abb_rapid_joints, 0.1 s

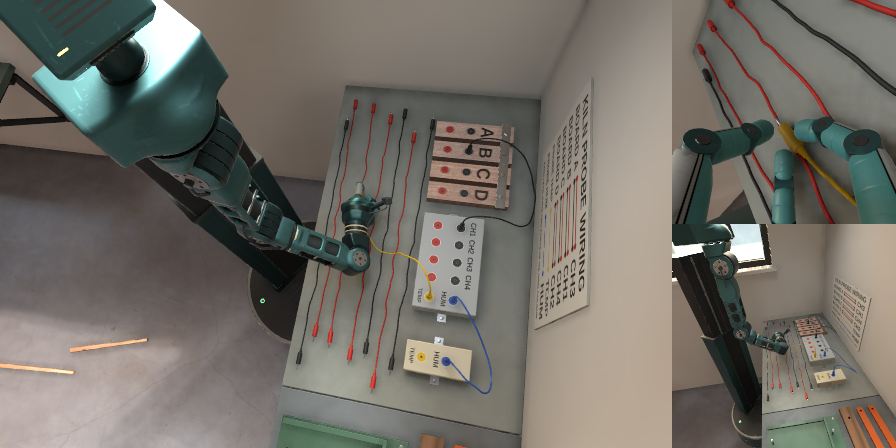R joints -28 -8 68 84 -101 60, 110 262 28, -50 57 -64, 42 -49 -76, 23, tips 0 -19 152, 17 10 152, -17 10 153. Torso joints 791. Base. Camera 550 -42 1247, -33 15 -93, 70 70 -14
MoveAbsJ [-28.3,-7.5,67.9,83.5,-101.0,60.1], vmax, fine, tool0;
g_MoveTo 22.5;
Set_thumb [0.0,-19.3,152.2];
Set_index [16.7,9.7,152.3];
Set_middle [-17.3,10.0,152.8];
Set_torso [790.8];
Set_base [0.0,0.0,0.0];

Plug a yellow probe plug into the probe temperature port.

MoveAbsJ [-29.2,-6.1,65.5,83.8,-100.0,59.0], vmax, fine, tool0;
g_MoveTo 22.6;
Set_index [16.7,9.6,152.3];
Set_middle [-17.3,10.2,153.0];
